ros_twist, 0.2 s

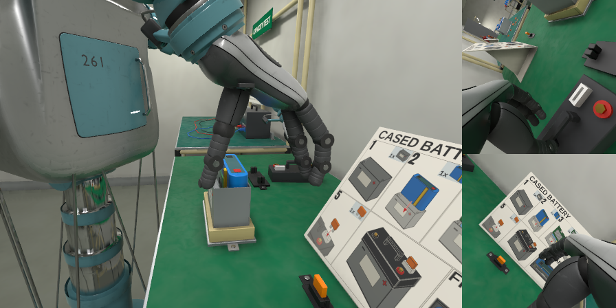R 507 -180 254, 0 0 -100, 83 56 0, 96, tips 15 -12 123, 21 106 124, 4 106 125. L 485 505 95, 28 11 -95, -38 93 0, 34, tips 15 -22 124, 21 -71 125, 4 -72 125. Base. Camera 561 -426 345, -33 90 -27, 94 35 2

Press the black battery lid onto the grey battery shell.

right_twist: {linear: {x: 0.000, y: 0.000, z: 0.000}, angular: {x: 0.00, y: 0.00, z: 0.00}}
right_gripper: {position: 0.096}
right_thumb: {thumb_x: 0.000, thumb_y: 0.000, thumb_z: 0.000}
right_index: {index_x: 0.000, index_y: 0.000, index_z: 0.000}
right_middle: {middle_x: 0.000, middle_y: 0.000, middle_z: 0.000}
left_twist: {linear: {x: 0.000, y: 0.000, z: 0.000}, angular: {x: 0.00, y: 0.00, z: 0.00}}
left_gripper: {position: 0.034}
left_thumb: {thumb_x: 0.000, thumb_y: 0.000, thumb_z: 0.000}
left_index: {index_x: 0.000, index_y: 0.000, index_z: 0.000}
left_middle: {middle_x: 0.000, middle_y: 0.000, middle_z: 0.000}
cmd_vel: {linear: {x: 0.000, y: 0.000}, angular: {z: 0.00}}
